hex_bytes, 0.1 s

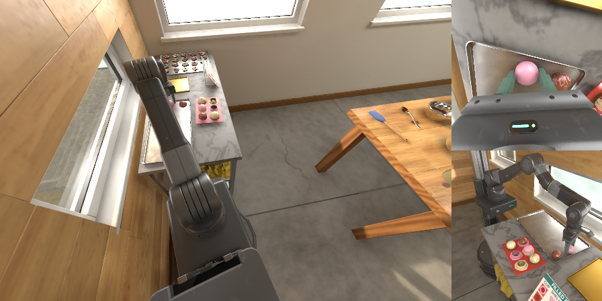R -360 667 826, 0 100 0, 88 0 47, 50. Base. Camera 692, 0 83 56, 100 0 0

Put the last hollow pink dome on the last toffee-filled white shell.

7F381873B800800800923800800800
